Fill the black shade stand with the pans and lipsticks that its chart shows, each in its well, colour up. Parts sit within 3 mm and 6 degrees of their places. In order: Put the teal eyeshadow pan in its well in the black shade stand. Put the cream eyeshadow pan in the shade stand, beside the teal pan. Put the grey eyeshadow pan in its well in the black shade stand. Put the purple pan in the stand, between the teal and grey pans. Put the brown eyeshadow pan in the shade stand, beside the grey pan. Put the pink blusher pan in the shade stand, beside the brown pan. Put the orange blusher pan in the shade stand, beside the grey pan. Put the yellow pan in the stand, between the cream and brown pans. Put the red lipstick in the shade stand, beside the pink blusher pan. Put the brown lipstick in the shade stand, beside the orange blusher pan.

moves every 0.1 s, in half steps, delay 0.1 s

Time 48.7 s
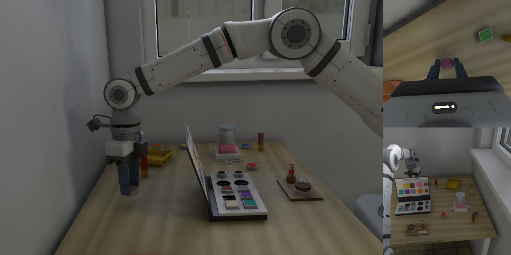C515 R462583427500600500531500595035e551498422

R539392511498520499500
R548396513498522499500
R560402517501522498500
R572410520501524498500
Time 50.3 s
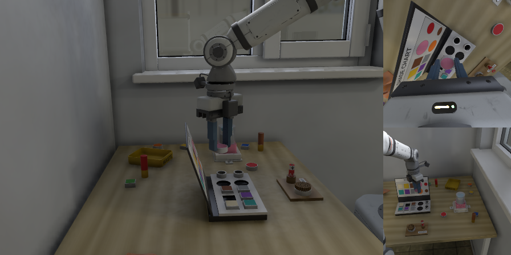C515 R516568443500600500580500559035e597467425

R506572502500510500500
R502546501500506500500
R500520500
R500508500
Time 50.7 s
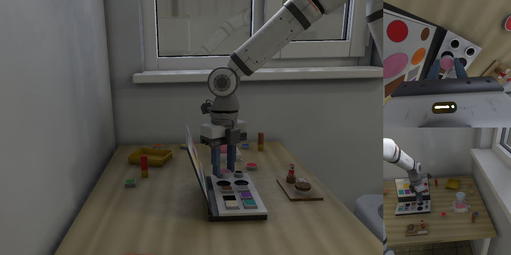C515 R518583443500600500585500553035e591470426

hold
hold
R500508500
R500516500
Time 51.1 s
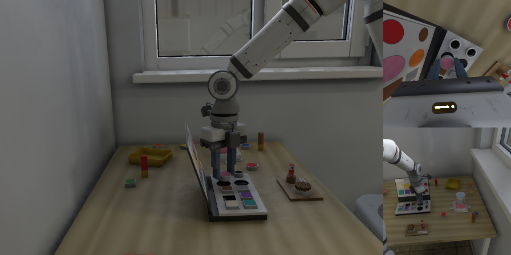C515 R518585443500600500585500553035e590470426

R499518502
R498512503
R498508503
R499508502
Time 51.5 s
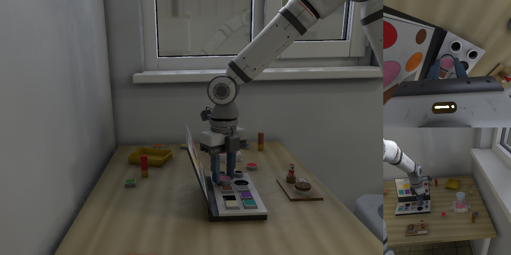C515 R518588444500600500585500553035e588471427

R500510500
R502510501
R500510500
R500502500
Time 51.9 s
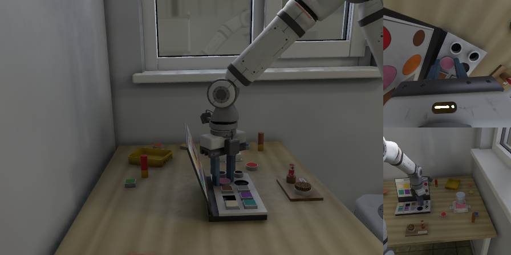C515 R518590444500600500585500553035e587471427

hold
hold
R500500500
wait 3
R500500500500500500510
R500500500500500500507
hold
hold
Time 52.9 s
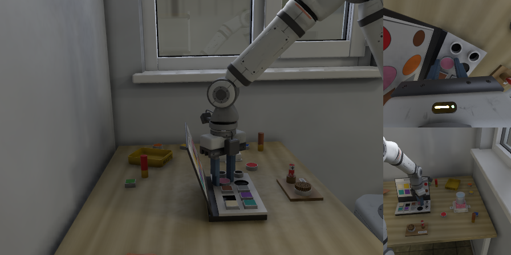C515 R518590444500600500585500553036e587471427

hold
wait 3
R500486500
R500470503500500500510
R501442516503500502500
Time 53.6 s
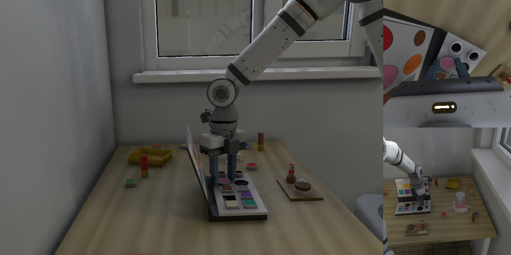C515 R517588444500600500585500553042e587471427

R500424534505500504500
R490420562506502505500
R477434585509502504500
R464456603511502505500
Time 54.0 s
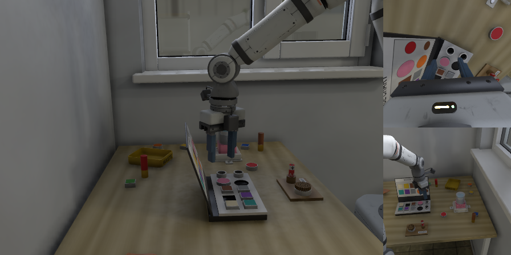C515 R517574452497600503585501552052e595468427

R458470608511500505500
R455486613512500507500
R450496612512500507500
R448504611512502507500
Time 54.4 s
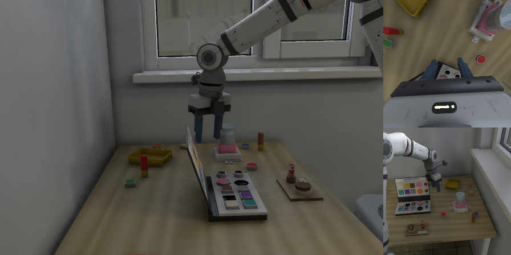C515 R508569474493599511586500552052e591471433

R447510610512502507500
R445516609514502508500
R444518607513500509500
R442522606513500509500
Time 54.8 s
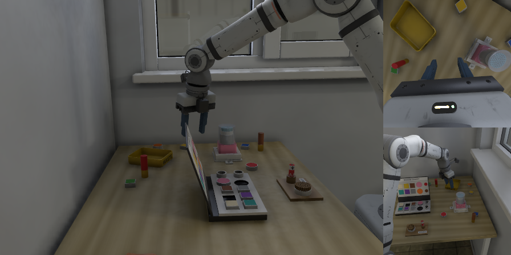C515 R498571496489598519586500551052e581477443

R440526605514500508500
R438530601512502507500
R435532599512502507500
R433534595511502508500
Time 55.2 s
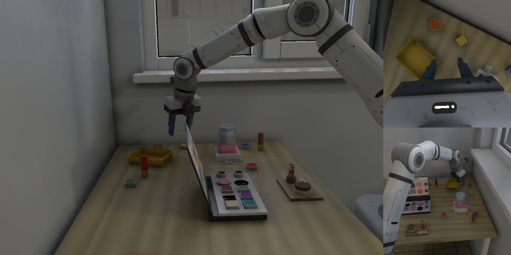C515 R486576517485595527586500550052e571488453

R428538588511500508500
R423540575511500505500
R425542559509500504500
R440534531506500505500
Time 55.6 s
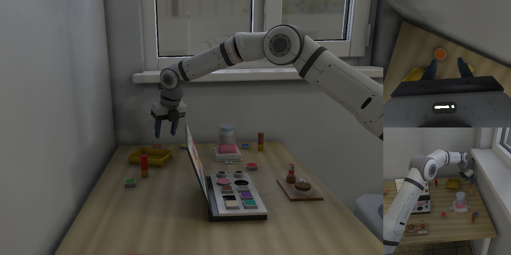C515 R472583534482593533587500550052e560505463

R461524509
R482510497
hold
hold
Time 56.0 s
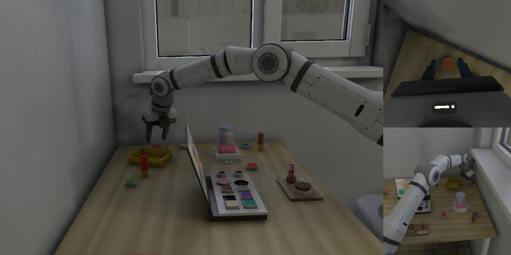C515 R465587536480591535587500550052e554516466

hold
hold
R500514500
R503528500
R503530500
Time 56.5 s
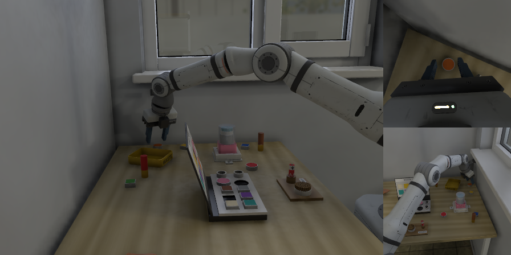C515 R465589536480591535587500550052e554516466

R502516501500502500479
hold
R500504500500500500500
hold
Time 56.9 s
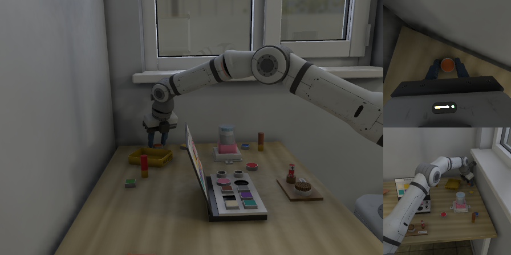C515 R465592536480591535587500549036e553517467

hold
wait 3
R507492500
R517482500
R543470489502504501500
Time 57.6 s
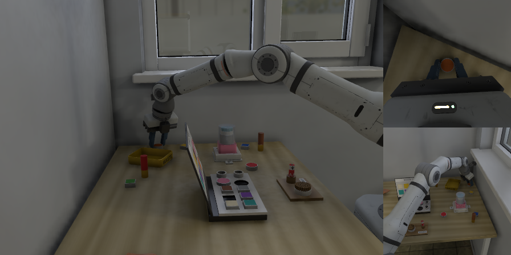C515 R466592536480592535587500549035e554517466

R567466470500510500500
R583466444500518500500
R583470427498526499500
R579476416498530499500
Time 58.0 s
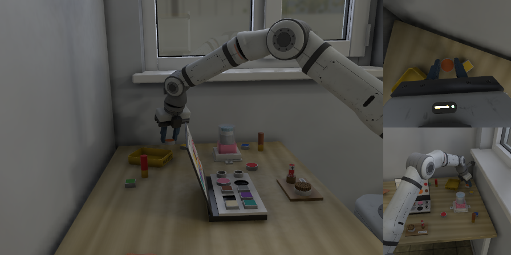C515 R479586529482591537591501542035e561502462

R575476411500532497500
R573480407500532497500
R568480404498532499500
R568484404498532499500
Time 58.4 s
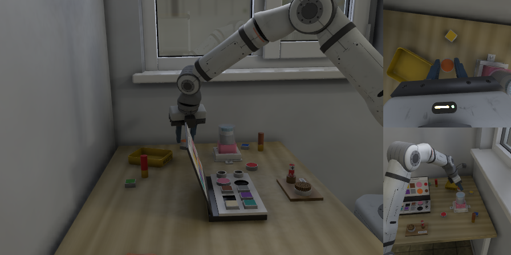C515 R494581511491591540598500522035e571487450

R566484402500532500500
R563486400500530500500
R562488399498530499500
R562490399498532499500
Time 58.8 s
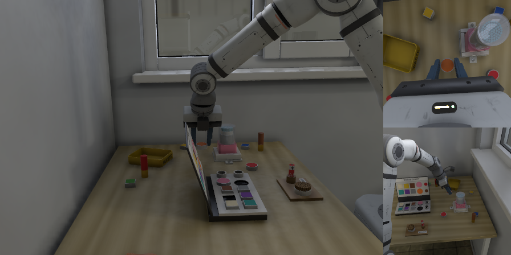C515 R507578492499591541600501501035e580477439

R560492398500532497500
R558494397498532499500
R554496396498532499500
R552500395498532499500
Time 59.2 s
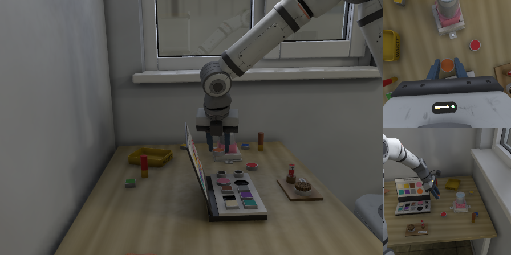C515 R519577472508591540598501479035e587471429

R551506393498532499500
R543516397498530499500
R532524409498528499500
R516528437500520500500
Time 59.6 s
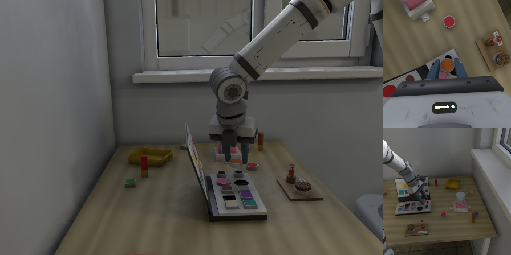C515 R528579451516591537591500460035e592469422

R505528466500512500500
R499518487
R498508496498502499500
hold
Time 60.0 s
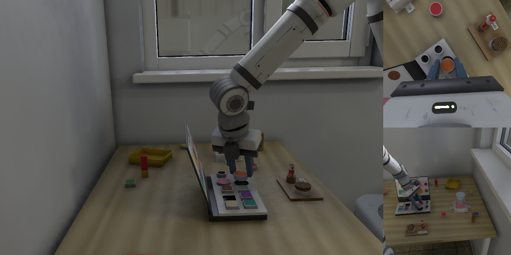C515 R530584445519591536588500453035e590470420

hold
hold
R502508501
R502516504
R502518504
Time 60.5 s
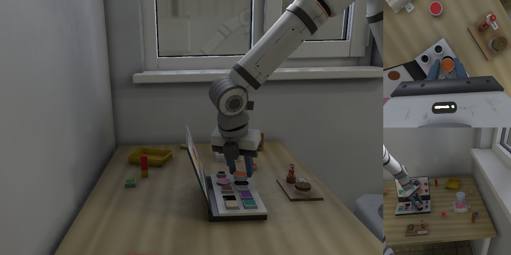C515 R530584445519591536588500453035e589470420

R502512504
R502508504
R502508504
R500508500
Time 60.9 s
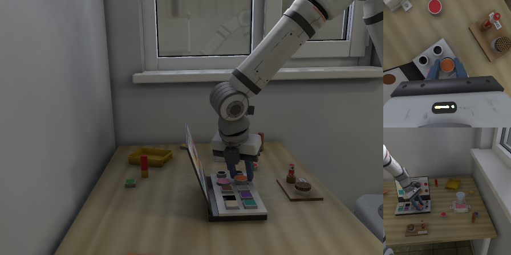C515 R530587446519591536588500453035e587471420

R500510497
hold
hold
hold
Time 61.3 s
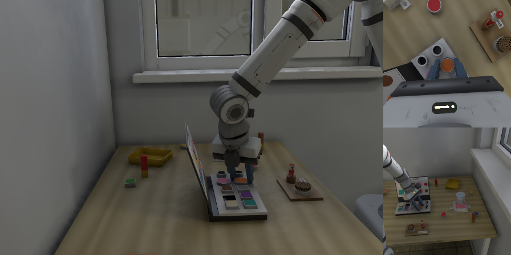C515 R530589446519591536588500453035e586471420

R500502500500500500510
R500502500500500500507
hold
R500500500
hold
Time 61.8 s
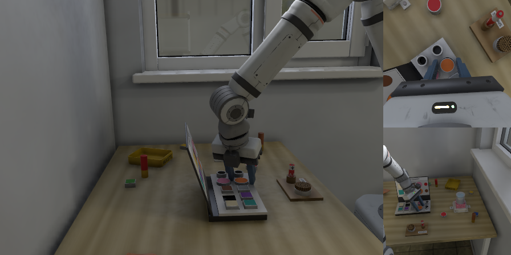C515 R530589446519591536588500453042e586471420

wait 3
R500486500
R499468504500500500503
R489446525
R478436551
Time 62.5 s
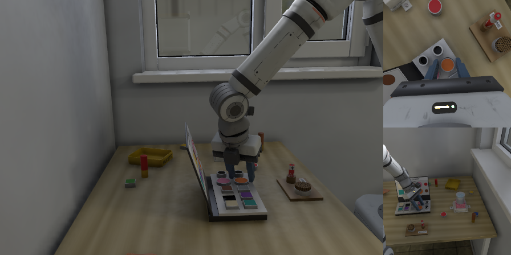C515 R530586446519591536588500453042e588470420

R465438578499502502500
R459448594
R455462606
R454470610498500499500
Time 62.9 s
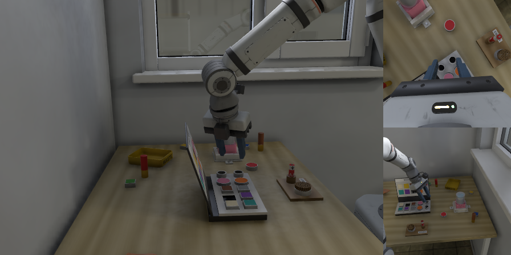C515 R524574459519592535588500452045e590470425

R454478610499500502500
R454484610499500502500
R451490611
R450494612499502502500
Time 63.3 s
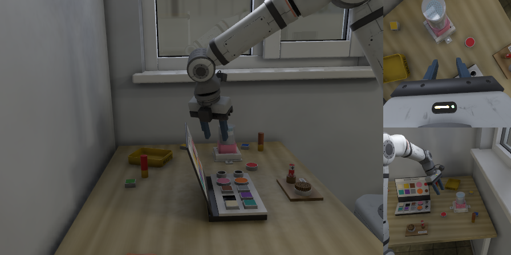C515 R515569481519592533588500452045e583474434

R451500611
R453504612
R451514611
R451520611499500502500
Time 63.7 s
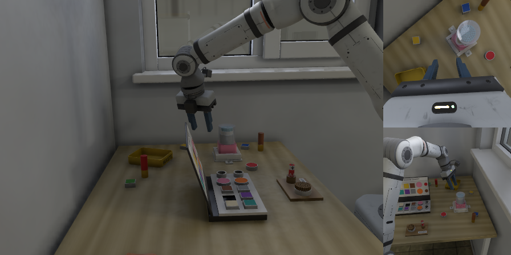C515 R505569503519593532587499451045e573483445

R454532607
R456542601
R460560585502500501500
R469570566
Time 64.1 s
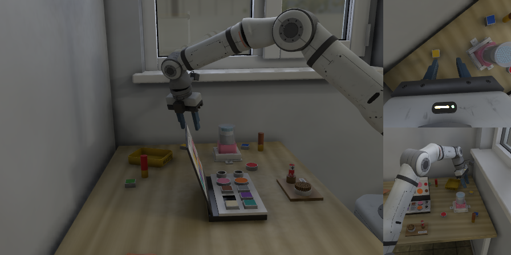C515 R496574525518593531587499451045e563499459

R480564537
R492546514
R499522502
hold
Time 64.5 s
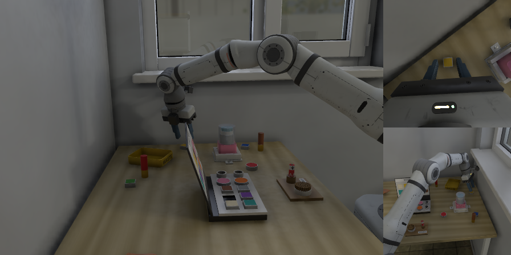C515 R492587534518593531587500450045e557511466

R500500500499502502500
hold
hold
hold
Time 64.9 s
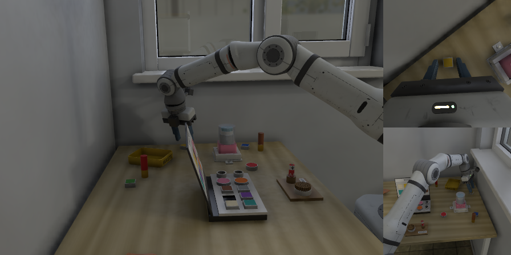C515 R492588534518593531586500450045e557511466

R501514498
R501526498
R501528498
R500516500500500500479
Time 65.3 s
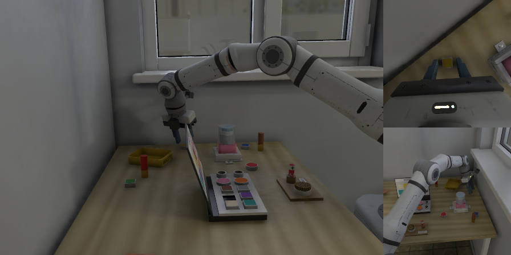C515 R492591534518593531586500450045e556512466

hold
R502504501
hold
hold
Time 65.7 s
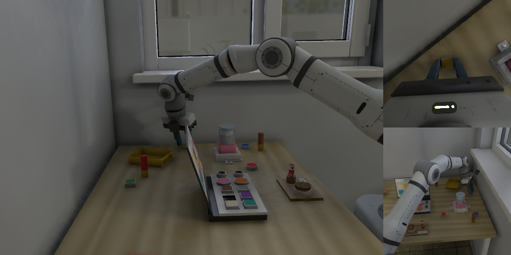C515 R492592534518593531586500450031e556512466

hold
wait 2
R500486497
R501472491500498500500
R506450472500496500500
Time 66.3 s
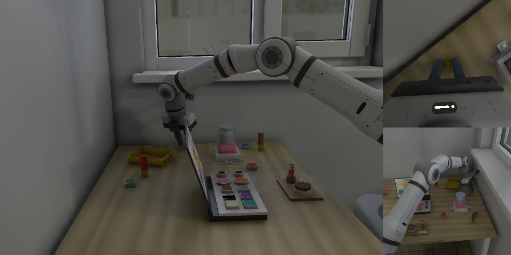C515 R492591533518593531586500450027e556512466

R513436448500492500500
R518432421500490500500
R523440405500488500500
R526452397500486500500
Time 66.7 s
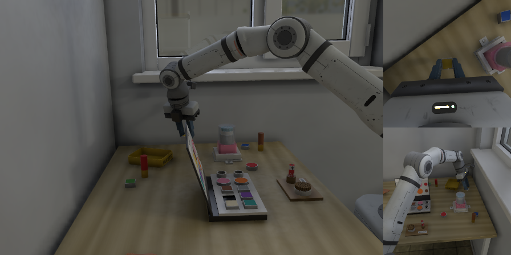C515 R495579522516593532589500455027e561501459

R525456395500486500500
R526462393498486499500
R528466391498484499500
R529472390498484499500
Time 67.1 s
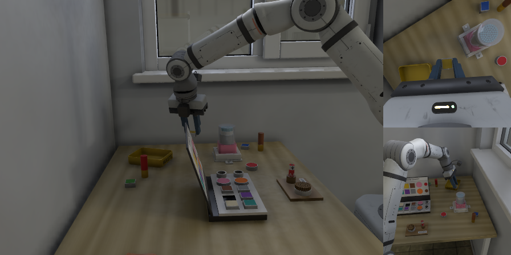C515 R500571501513593534593500464027e570486446

R527474388500484500500
R527478388498484499500
R527482388498484499500
R528486387498484499500
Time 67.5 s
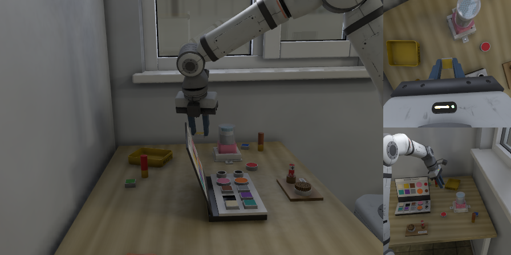C515 R505566479509593535597500475027e580476434

R528490387500484500500
R528494387500484500500
R528500387498484499500
R528508387498486499500
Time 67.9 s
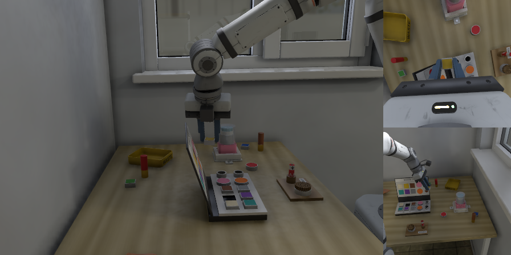C515 R511565456505593536599500486027e590470424

R527518388498486499500
R528530391497486500500
R526544400497486500500
R523562418498488499500
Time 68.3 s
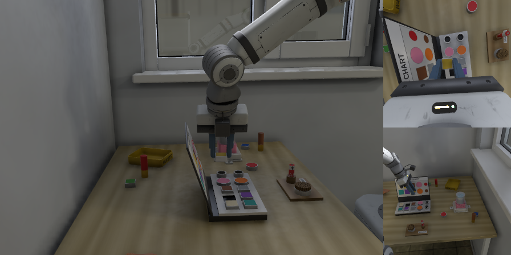C515 R516569434501593536600500496027e596467417

R517572440500490500500
R508564466500494500500
R503544485
R501522498498498499500
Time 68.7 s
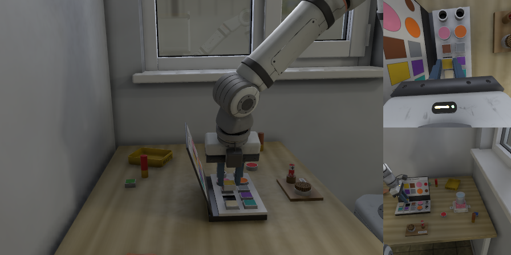C515 R519582423499593537600500502027e592469413

hold
hold
hold
hold
R501508498
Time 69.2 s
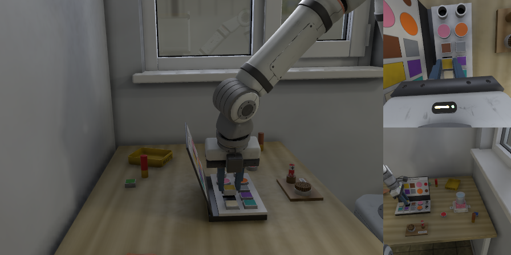C515 R519584424499593536600500503027e591469412

R500518497
R500520500
R499512504
R501506506
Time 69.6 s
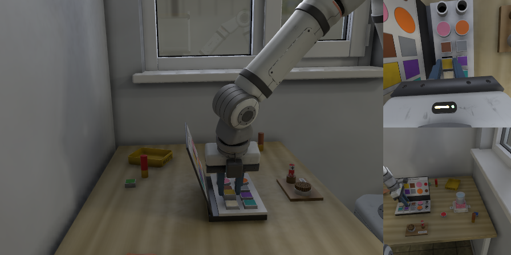C515 R519587423499593536600499503027e589470412

R500508503
R500510500
R500510500
R501506498
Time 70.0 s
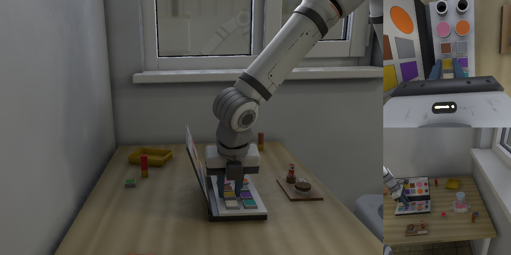C515 R519588424499593536600500503027e588471412

hold
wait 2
R500500500500502500510
R500500500500502500504
hold
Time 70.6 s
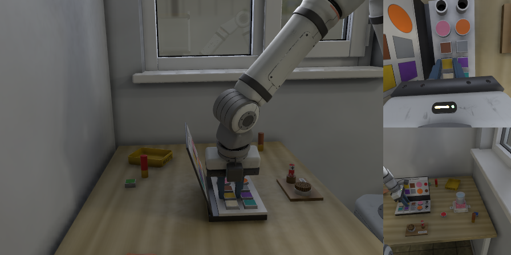C515 R519589424499593536600500503027e587471412

hold
hold
hold
hold
